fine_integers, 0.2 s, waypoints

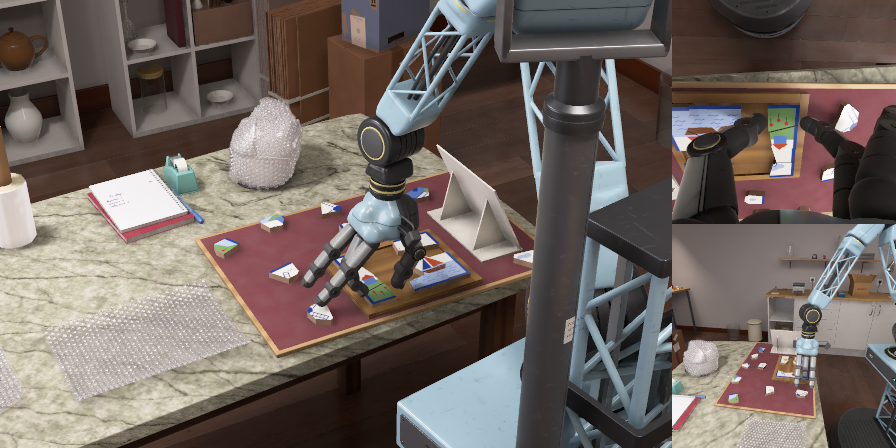R 515 2 815, 1 7 -100, 18 98 7, 44, tips 0 -35 176, 30 124 158, 0 32 178, -30 123 158. Base. Camera -690 913 1878, 70 -48 -53, -57 -82 -2
51497,177,81511,2901,31212,1116,4447,0,-3538,17561,3034,12399,15768,0,3238,17796,-3034,12280,15830,0,0,0

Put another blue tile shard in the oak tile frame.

50878,-730,83500,2765,31228,1115,3818,0,-3138,17561,3034,12199,15868,0,2638,17696,-3034,12080,16030,3,0,-2
